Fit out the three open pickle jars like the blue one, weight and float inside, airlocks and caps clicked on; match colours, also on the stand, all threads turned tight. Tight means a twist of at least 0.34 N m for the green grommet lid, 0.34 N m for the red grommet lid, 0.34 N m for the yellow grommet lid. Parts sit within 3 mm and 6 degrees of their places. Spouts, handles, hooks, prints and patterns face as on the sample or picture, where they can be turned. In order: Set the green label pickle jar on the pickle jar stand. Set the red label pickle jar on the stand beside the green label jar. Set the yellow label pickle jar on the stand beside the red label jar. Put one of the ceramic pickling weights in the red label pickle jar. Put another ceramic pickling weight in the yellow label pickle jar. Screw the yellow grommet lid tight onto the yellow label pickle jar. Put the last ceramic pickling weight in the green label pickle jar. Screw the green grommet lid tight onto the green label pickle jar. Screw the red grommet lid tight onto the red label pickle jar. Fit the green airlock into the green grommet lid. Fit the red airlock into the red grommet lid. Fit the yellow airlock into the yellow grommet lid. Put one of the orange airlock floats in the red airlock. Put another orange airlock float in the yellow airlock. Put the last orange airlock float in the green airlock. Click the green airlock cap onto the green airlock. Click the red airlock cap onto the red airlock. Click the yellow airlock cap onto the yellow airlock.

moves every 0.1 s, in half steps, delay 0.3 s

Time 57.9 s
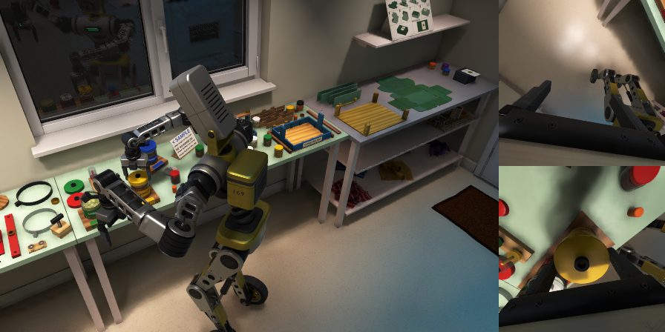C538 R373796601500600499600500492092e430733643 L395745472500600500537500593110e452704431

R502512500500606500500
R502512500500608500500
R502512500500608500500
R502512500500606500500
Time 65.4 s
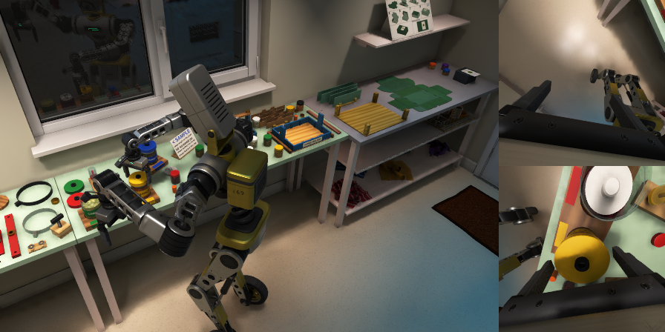C538 R373796601500600501407500537110e430735643 L395745472500600500537500593110e452703431

R526496553500494500460
R538522573500494500460
R544534581500494500460
R545538583500494500478
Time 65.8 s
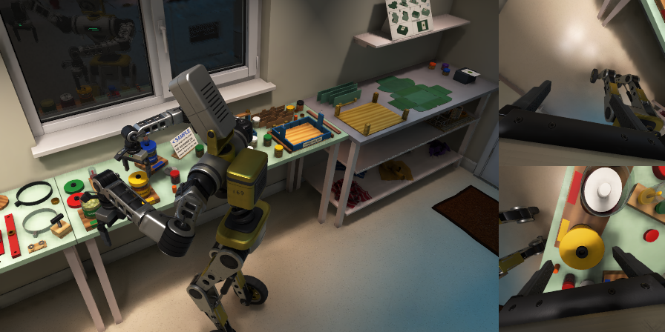C538 R374788603500600501407499537110e432731646 L395745472500600500537500593110e452703431

R545538585500494500500
R547540586500494498500
R545542583500494498500
R544544581500494500500e560510537
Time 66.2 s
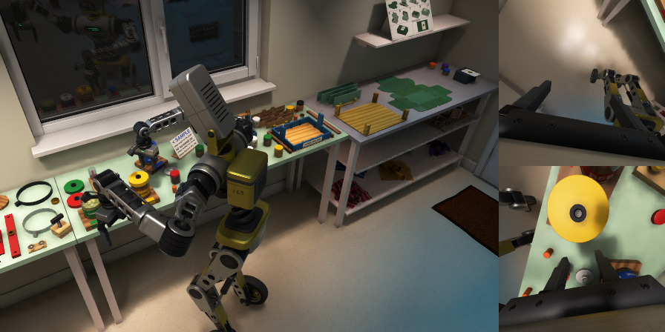C538 R383794620499600501405499533048e443734659 L395745472500600500537500593110e452703431

R542544579500494500500e561508533
R538546573500494500500e548510523
R532544560
R518538536500498500500
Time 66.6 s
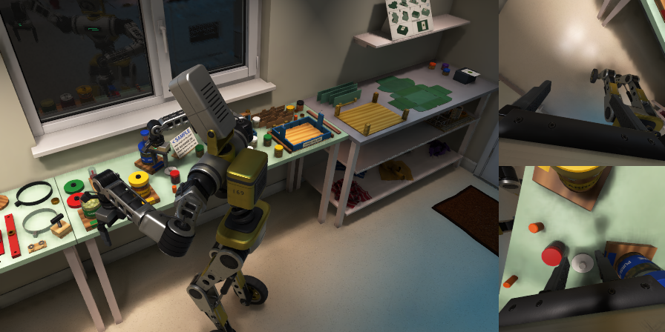C538 R393803638500600500404500528048e457737668 L395745472500600500537500593110e452703431

R507532513
R500520502
R500510498
hold
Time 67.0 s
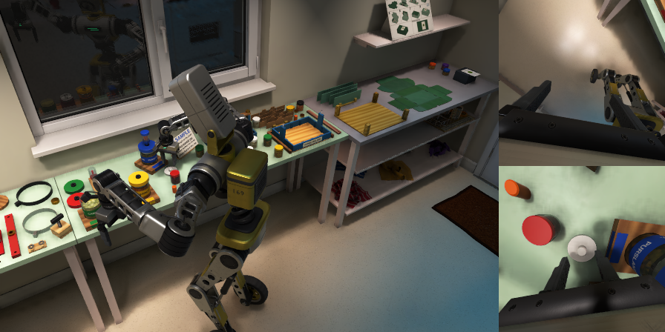C538 R399812650500600500403500525048e466739672 L395745472500600500537500593110e452704431

hold
hold
hold
R498506502
